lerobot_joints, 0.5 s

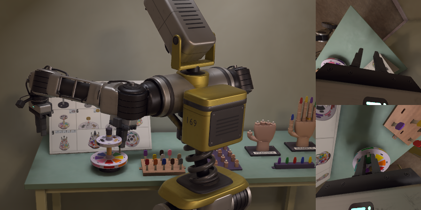R joints 66 13 -79 82 -108 84 141, 442 21 83, -5 17 -98, -96 -26 1, 16. L joints 95 34 -113 55 106 -76 110, 580 300 152, 0 0 -100, 100 3 0, 32. Torso joints 433. Base. Camera -931 851 774, 76 -57 -31, -59 -81 3
{"right_j1.pos": 65.6, "right_j2.pos": 13.0, "right_j3.pos": -78.8, "right_j4.pos": 81.8, "right_j5.pos": -107.5, "right_j6.pos": 84.1, "right_j7.pos": 140.7, "right_grip.pos": 14, "left_j1.pos": 95.2, "left_j2.pos": 33.6, "left_j3.pos": -112.7, "left_j4.pos": 54.7, "left_j5.pos": 105.5, "left_j6.pos": -76.5, "left_j7.pos": 110.1, "left_grip.pos": 29, "t1.pos": 433.1, "forward.pos": 0.0, "left.pos": 0.0, "turn_left.pos": 0.0}

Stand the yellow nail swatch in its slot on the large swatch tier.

{"right_j1.pos": 65.5, "right_j2.pos": 13.0, "right_j3.pos": -78.8, "right_j4.pos": 81.8, "right_j5.pos": -107.6, "right_j6.pos": 84.0, "right_j7.pos": 140.6, "right_grip.pos": 22, "left_j1.pos": 95.4, "left_j2.pos": 33.7, "left_j3.pos": -112.7, "left_j4.pos": 55.0, "left_j5.pos": 105.5, "left_j6.pos": -76.6, "left_j7.pos": 110.3, "left_grip.pos": 29, "t1.pos": 433.1, "forward.pos": -0.1, "left.pos": 0.0, "turn_left.pos": 0.0}
